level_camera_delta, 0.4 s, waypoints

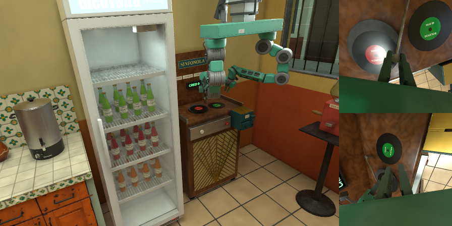R 491 657 1922, -14 90 41, 67 39 -63, 16. L 297 735 1964, 3 98 20, 99 0 -16, 17. Base. Camera 1760, -3 40 92, 100 7 0

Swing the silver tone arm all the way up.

R494514485516471487500 L505444532505500499494 B500500500
